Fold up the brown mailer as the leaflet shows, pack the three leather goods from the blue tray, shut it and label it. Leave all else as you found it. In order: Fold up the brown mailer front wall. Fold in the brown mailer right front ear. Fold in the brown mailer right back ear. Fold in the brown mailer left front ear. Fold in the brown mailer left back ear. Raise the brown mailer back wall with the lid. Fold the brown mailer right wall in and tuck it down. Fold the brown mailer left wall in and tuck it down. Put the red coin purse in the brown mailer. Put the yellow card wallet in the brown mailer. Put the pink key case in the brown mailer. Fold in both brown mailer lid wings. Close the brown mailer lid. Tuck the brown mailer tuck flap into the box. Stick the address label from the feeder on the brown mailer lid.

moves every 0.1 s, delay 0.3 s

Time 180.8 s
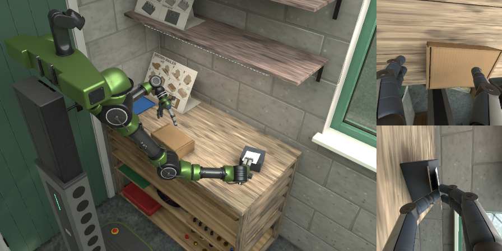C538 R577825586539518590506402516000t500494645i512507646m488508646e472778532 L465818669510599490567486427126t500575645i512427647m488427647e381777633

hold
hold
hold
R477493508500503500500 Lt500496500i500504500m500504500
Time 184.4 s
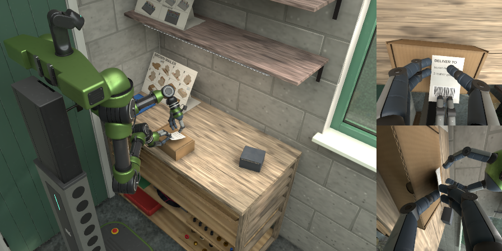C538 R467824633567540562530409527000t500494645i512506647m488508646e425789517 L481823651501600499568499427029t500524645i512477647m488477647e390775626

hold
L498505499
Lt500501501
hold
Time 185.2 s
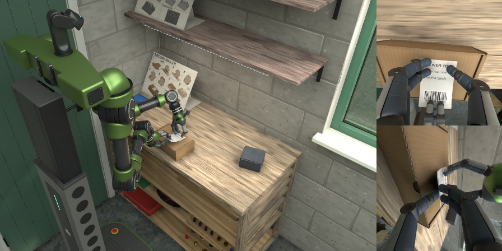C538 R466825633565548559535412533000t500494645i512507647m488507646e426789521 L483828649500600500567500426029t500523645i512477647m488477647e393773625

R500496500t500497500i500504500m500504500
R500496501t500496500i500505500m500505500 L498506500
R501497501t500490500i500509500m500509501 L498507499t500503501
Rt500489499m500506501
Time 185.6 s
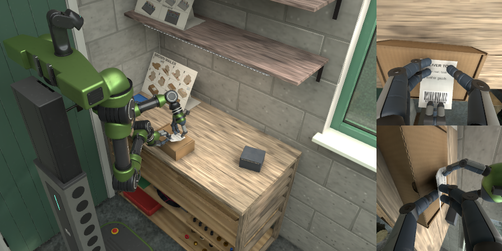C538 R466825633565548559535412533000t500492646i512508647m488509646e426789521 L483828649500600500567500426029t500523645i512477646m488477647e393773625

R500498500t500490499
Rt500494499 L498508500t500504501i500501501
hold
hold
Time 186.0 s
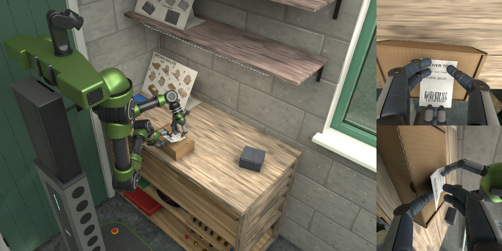C538 R467824634565548559535412533018t500481646i512516647m488516647e426789521 L483828649501600500567500426029t500523645i512477646m488477647e393773625

R499500499t500501499 Lt500504502
Rt500503500 L499508499i500500501
Rt500504500
Rt500504500
Rt500503500
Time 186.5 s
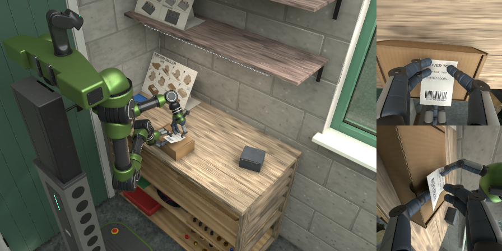C538 R467824634565548559535412533023t500477645i512517647m488516647e426789521 L483828649501600500567500426029t500524645i512477646m488478647e393773625

Rt500503500 Lt500505502
hold
R498499498
R496499496 Lt500506501
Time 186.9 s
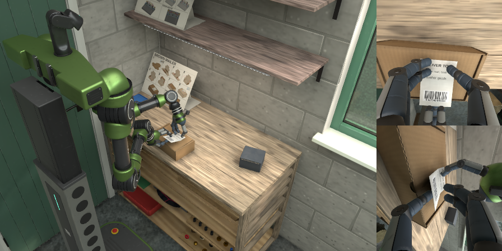C538 R467824634565548559535412533019t500481645i512517647m488516647e426789521 L483828649501600500567500426029t500523645i512477646m488477647e393773625

R495500495t500501499
R495500495
hold
Lt500506502
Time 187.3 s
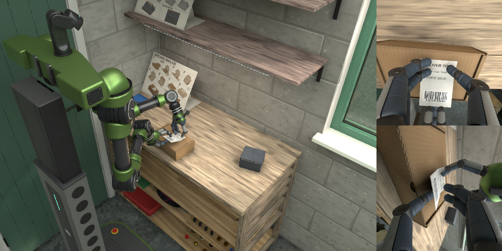C538 R466824633565548559535412533018t500481646i512517647m488516647e426789521 L483828649501600500567500426029t500523646i512477646m488477647e393773625

hold
Rt500503499 Lm500499500
Rt500503499 Li500500502
R495499495t500503499
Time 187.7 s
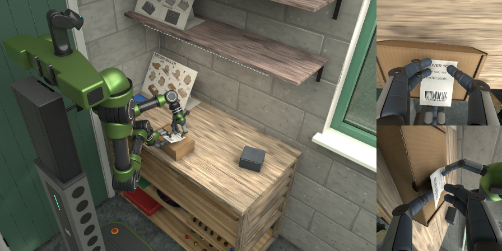C538 R466824633565548559535412533019t500481646i512517647m488516647e426789520 L483828649500600500567500426029t500524645i512477646m488478647e393773625

R489498489t500502499
R484497482t500502498 Lt500506502
R482494476
R486490471 L496506499i500498501
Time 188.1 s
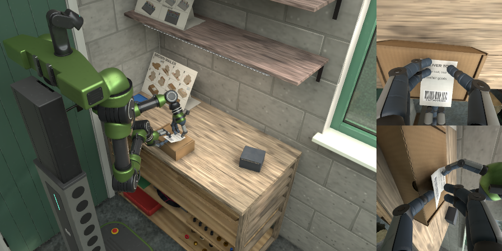C538 R465824632565548559535412533018t500482646i512517647m488516647e426789520 L483828649501600500567500426030t500524645i512478647m488477647e393773625

R496486466t500499501 L495498498t500503501i500497501
R505481462 L491493494t500502501
R512476457 L483492485i500497500
R515472453t500499501 L478494480t500498499i500499499
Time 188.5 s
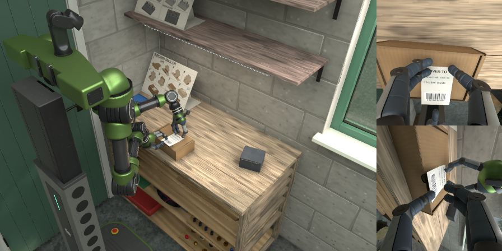C538 R460822625565548559535412533016t500484644i512517647m488516647e426788513 L484828649501600500567500426032t500527646i512479647m488477647e393773625

R516471451t500499500 L478501480t500496499i500501499
R514474457 L484507486
R509484473 L491511493t500497499
L496511498
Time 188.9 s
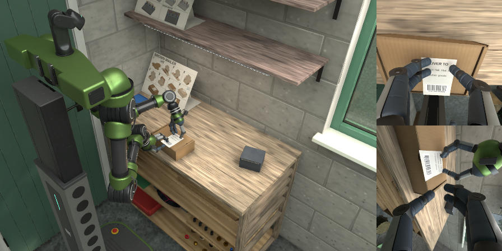C538 R464815611564549559536413533017t500482645i512517647m488516647e423785499 L480827645500600500567500426035t500528647i512476647m488477647e389777622

L499508501
L498504501
L497496499
L493491495t500499500
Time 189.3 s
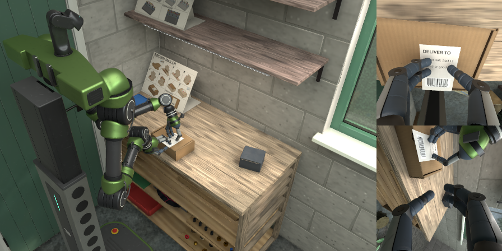C538 R467808600564548559535413533018t500482645i512517647m488516647e417781491 L476829641500600500567500426031t500525646i512477647m488477647e385779620

L485490487
L479494481
L478501481
L484507486
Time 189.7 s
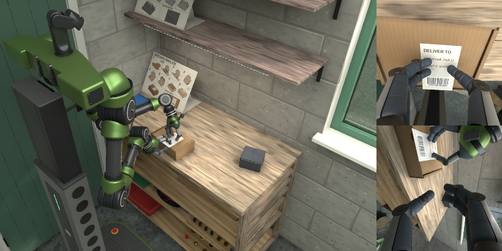C538 R468808600564548559535413533018t500482645i512517647m488516647e417782491 L475828641500600500567500426030t500524645i512477647m488477647e384779620

L492511493
L497511498
R500500500 L499507500
hold
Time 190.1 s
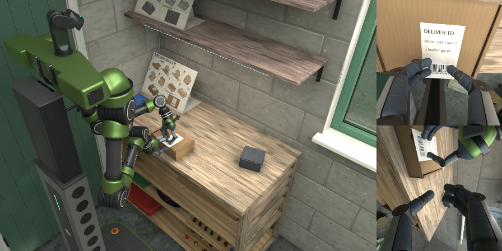C538 R467808600565548559535412533018t500482645i512517647m488516647e417781491 L469827635500600500567500426030t500524645i512477647m488477647e378783616

Lm500501501
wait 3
Lt500501501
R501500500
Lm500501502
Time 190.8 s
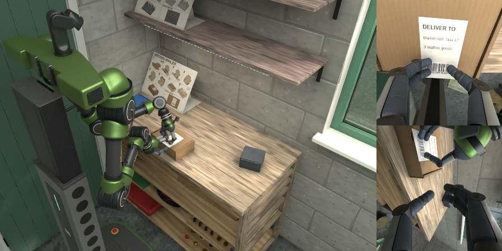C538 R467808600565548559535412533018t500482645i512517647m488516647e417781491 L468829635500600500567500426030t500524645i512477647m488477646e377783616

hold
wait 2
R512509513501500506500
R525517526502499512500
R536522536503499517500
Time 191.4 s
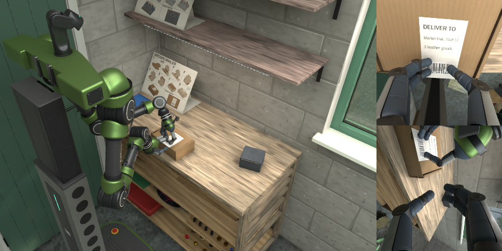C538 R468808600565548559535412533018t500482645i512517647m488516647e417782491 L468829635500600500567500426030t500524646i512477647m488477647e377783616

R538523537503498518500
R535522534503498516500
R529522528502499513500 Lm500500501
R520521521501499509500
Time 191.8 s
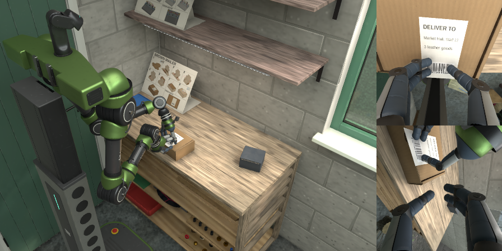C538 R476814609557555561547417531018t500482645i512517647m488516647e415785502 L468829635499600500567500426030t500524646i512477647m488477647e377783616

R513520514501500506500
R507520508 L499504499t500500499
R503518505 L499501499
R500512503
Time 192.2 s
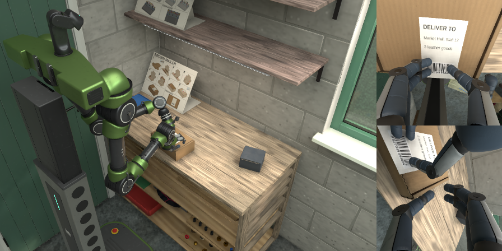C538 R485822618547561563558424530018t500482645i512517647m488516647e420789518 L468829635499600500567500426030t500524646i512477647m488477647e377783616

R499506501 L500501500
Rt500496502 L501501502
Rt500494503 L504501504t500500501
Rt500493503 L506501506
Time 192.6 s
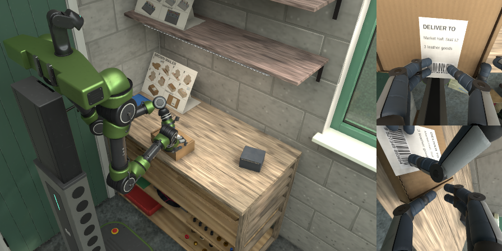C538 R487827620546562563560425529014t500486644i512517647m488516647e421789521 L468829635499600500567501426030t500524645i512477647m488477647e377783616

Rt500491503 L507501507m500499500
Rt500490503 L506501507
Rt500489503 L506500506
L504500504m500498500
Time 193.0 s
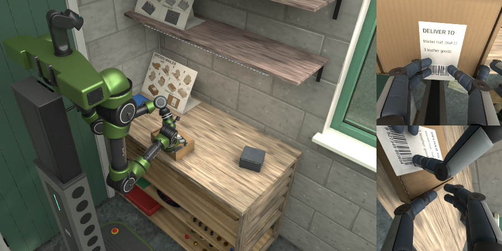C538 R487827620546562563560425529013t500487644i512517647m488516647e421789521 L469829636500600500567500426030t500524646i512477647m488478647e378783616

Rt500488504
Rt500487504 Lm500500499
hold
Rt500486504 Li500499500
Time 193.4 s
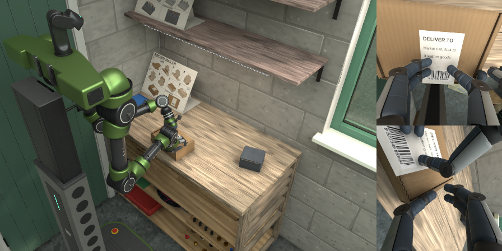C538 R487827620546562564560425529014t500486644i512517647m488516647e421789521 L471829638500600500567500426030t500524646i512477647m488477647e381781617

Lt500500499
Rt500485504
hold
Rt500484504 L500501500
Rt500484503 Lt500500501
Rt500483503
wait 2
Rt500483504
hold
Rt500482504 L500502501t500501500
L501503502
L503503504
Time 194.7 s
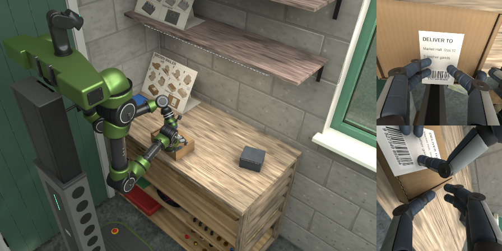C538 R487826620547561564559425529016t500483645i512517647m488516647e421789521 L472829638500600500567500426030t500524646i512477646m488477646e381781618

Rt500482504 L505503505
L506503507
Rt500481504 L507503507
L507503508
L505503506i500499501
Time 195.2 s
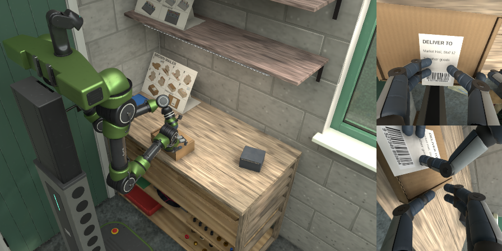C538 R487826620547561564559425529017t500483645i512517647m488516647e421789521 L473829639500600500567500426029t500524645i512477646m488477646e382781618

hold
Rt500481503 L501503503t500502500
hold
L500503502500499500500
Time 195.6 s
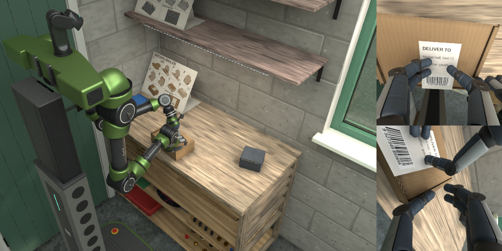C538 R487826620547561564559425529017t500483645i512517647m488516647e421789521 L475829640500600500567500426029t500524645i512478646m488477646e384779619

Lt500501501i500498502
Rt500480504 Li500497502
R497502498 L499499501t500498500i500501500m500501500
R495493497 L498492502t500494498i500503499m500504499
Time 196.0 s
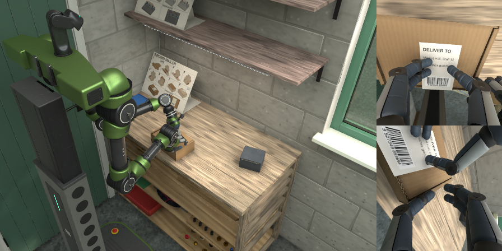C538 R487826620547561564559425529017t500482645i512517647m488516647e421789521 L475829641500600500568500426030t500525645i512478646m488477646e384779620

R487488494499500498500t500481503 L494487504
R475488492500500494500 L487484507t500501500i500498500m500499500
R462494491501501489500t500490501 L477489510m500497501
R454501491502502485500t500496501 L469494514
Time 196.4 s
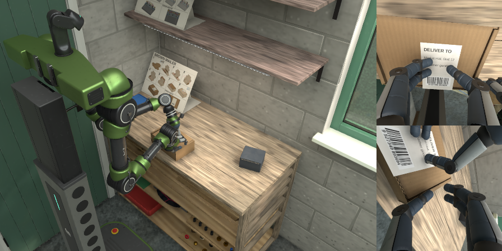C538 R487825620547562563559425529023t500477647i512517647m488516647e421789521 L475828641500600500568500426025t500521645i512480646m488479646e384779620

R454506496503502482500t500511499 L463499516t500502501
R457512502503501482500t500514498 L462501518
R463517511503501483500t500513497 L464503518
R468520518503501484500t500509497 L469504516
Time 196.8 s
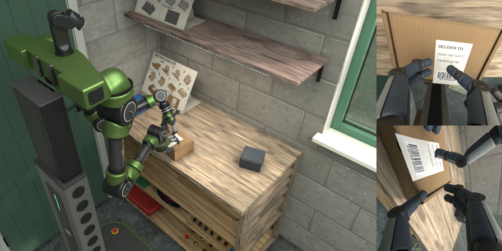C538 R475823618555554563549418528032t500468649i512517647m488516647e418788511 L467824645500600500568500427029t500523645i512478646m488477646e380781620

R475519521502501486500t500504498 L477506511
R484516519501501490500 L486509506
R493511515501500494500t500492503 L494511502
R501507512t500487505 L498513501
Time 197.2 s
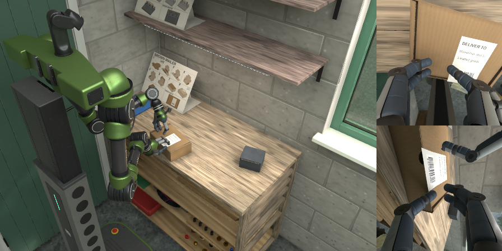C538 R463828622566540563532408524011t500489643i512517647m488516647e424786504 L456825651500600500568500427030t500524646i512477646m488477646e372784619

R504505508t500482507 L499510500
Rt500479508 L499506500
Rt500476508 L499504500
Rt500473509
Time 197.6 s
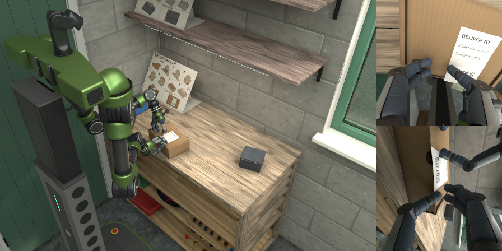C538 R461830627569533564524406522003t500496640i512517647m488516647e427788509 L454829652500600500568500426030t500524645i512477646m488477646e370785619

R504505503t500470509
Rt500468509
R503503503t500465508
R502498502t500464508
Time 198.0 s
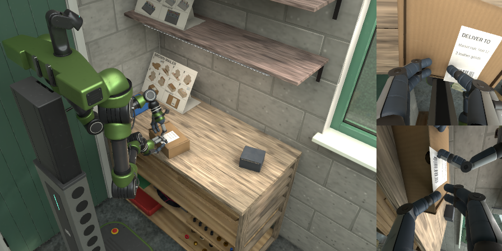C538 R461830627569533564524406522005t500495640i512517647m488516647e426788510 L454829652501600500568500427029t500524645i512477646m488477646e370785619

R501493501t500462507
R500490500t500463506
R495492500499502501500t500467504 Lt500502501
R487497500499506501500
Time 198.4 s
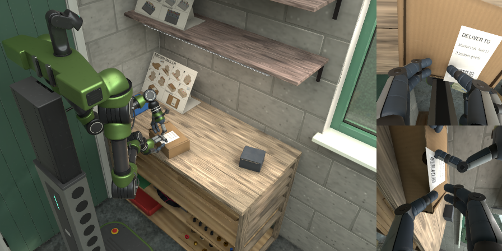C538 R461828627569533564524406522012t500487644i512517647m488516647e426788509 L454829652501600500568499427029t500523645i512477646m488477646e370785619

R481501500499509501500 L499499500
R478504503500510501500t500481502 L499492500
R481505506500509501500t500505500 L495489506500504500500t500504501
R484509508500506500500t500523498 L487490517501512500500t500501500
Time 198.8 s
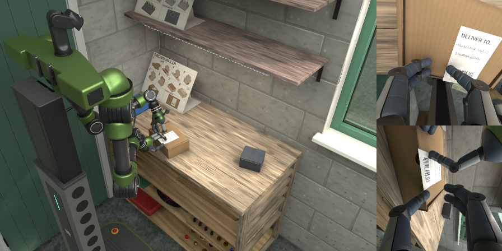C538 R459824627572533561525406522029t500471648i512517647m488516647e427788510 L454829652501600500568499426028t500522645i512477646m488477646e370785619

R489513508t500525497 L483496521501514500500
R492515510500501500500t500517497 L487503515500510500500
R497512510t500508498 L494508506t500499499
R502508509 L498511501t500499500
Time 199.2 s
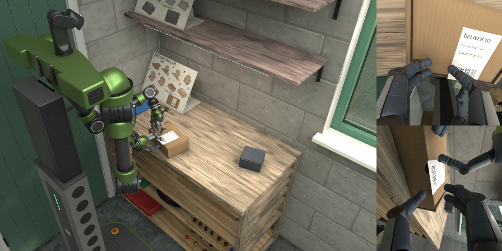C538 R453827629577534554527406520030t500470648i512517647m488516647e428789516 L451827656500600500562500422031t500525646i512477646m488477646e370785620

R505504506 L500509500
L500505499
hold
Li500500501
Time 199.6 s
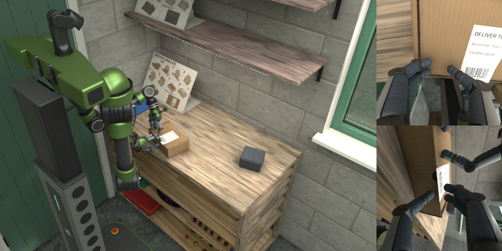C538 R452831632577534553528406520018t500481646i512517647m488516647e428789521 L449829659500600500557500418030t500524645i512477646m488477646e370784622

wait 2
R501499502
R502498503
R503496504
R502495503
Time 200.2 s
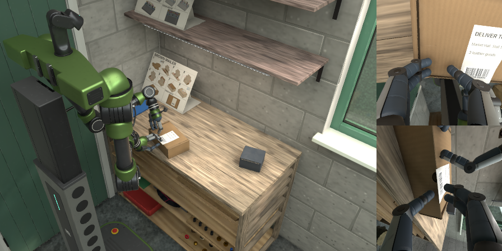C538 R453831633577534554528406520018t500482646i512517647m488516647e427789521 L449829659501600500557500418030t500524645i512477646m488477646e370784622

R501493502
R500492501
R500492500
R501492500
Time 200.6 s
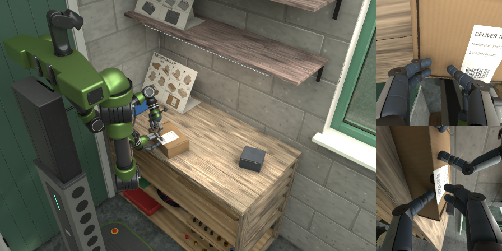C538 R454830634577534554528406520018t500481646i512517647m488516647e427789523 L449829659501600500557500418030t500524645i512477646m488477646e370784622

Rt500502499 Li500499501
hold
R500499500t500503499
hold
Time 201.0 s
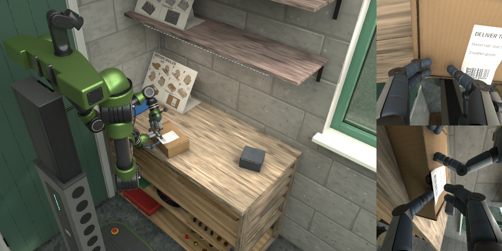C538 R454828634577534554528406520019t500481646i512517647m488516647e427789523 L449829659501600500557500418030t500524645i512477646m488477646e370784622

hold
R502498501498500503500 L499504499
R503496502496500505500
R505495503495500507500t500503500 L499505499
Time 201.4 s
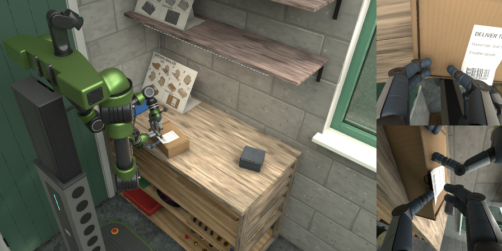C538 R454827634577534554528406520019t500481645i512517647m488516647e427789523 L449829659501600500557500418030t500524645i512477646m488477646e370784622

R505495504495500507500 L499506499
R506497504495500507500t500501500 Li500499502
R505498504496500507500t500499500
R506499504496500507500t500498500
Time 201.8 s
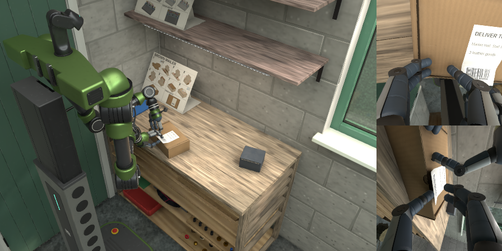C538 R455826635575540552532408523018t500482645i512517647m488516647e427790524 L449829659501600500557500418030t500524645i512477646m488477646e370784622

R506499504496500506500
R504499503497500504500
hold
Li500498501
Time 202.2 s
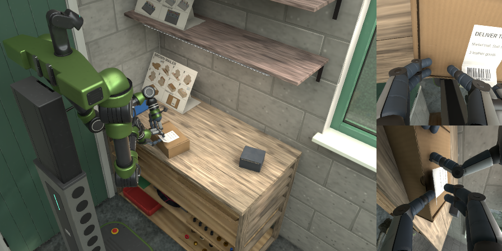C538 R456826636572549550540413528017t500483645i512517647m488516647e427790528 L449829659501600500557500418030t500524646i512478647m488477646e370784622

hold
hold
R499501499t500505500i500494500m500495500
R499502499 Li500498502
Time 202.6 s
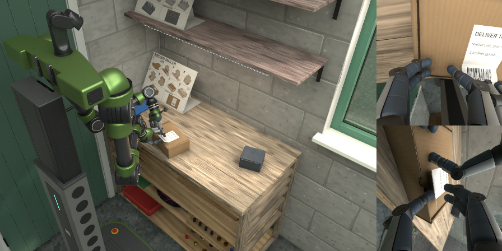C538 R457826637570553549543415530018t500482645i512517647m488516647e426790530 L449829659501600501557500418030t500524645i512477646m488477646e370784622

R498503498t500505500i500494500m500494500
R498503498t500505500i500494500m500494500
R498503498t500505500i500494500m500494500 Li500497502
R499503499t500505500i500494500m500494500
R499502499t500505500i500495499m500495499
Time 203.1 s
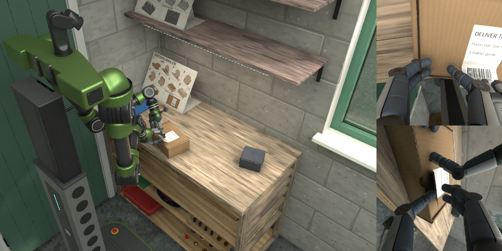C538 R457826637570553549543415530009t500486645i512512647m488512647e426790529 L449829659501600500557500418030t500524645i512477646m488477646e370784622

Rt500501499i500498499m500498499
Rt500505497i500495497m500495497
Rt500510495i500492496m500492496
Rt500513494i500490496m500491496
